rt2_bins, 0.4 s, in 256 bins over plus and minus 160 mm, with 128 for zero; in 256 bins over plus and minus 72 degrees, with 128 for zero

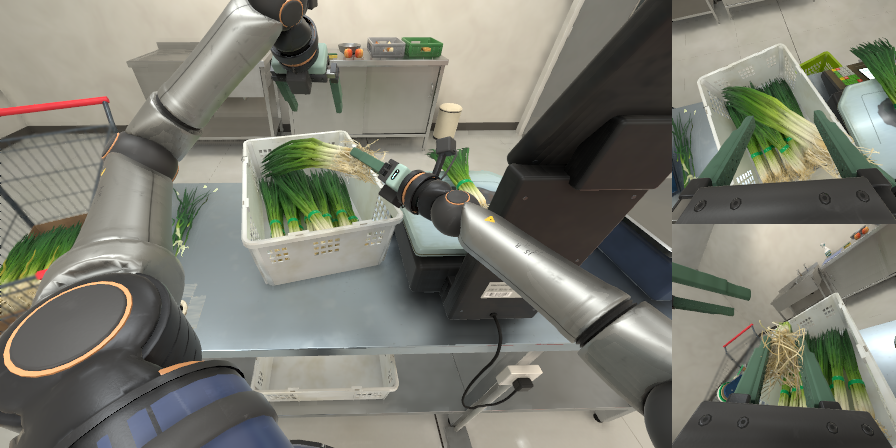R 499 365 282, 26 96 -6, 69 -23 -68, 34. L 478 475 366, 56 36 -75, 56 -83 2, 80. Camera 101 58 544, 54 52 -66, 69 -72 0

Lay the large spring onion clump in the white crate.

0 128 128 98 128 128 128 255 128 128 99 128 128 128 0
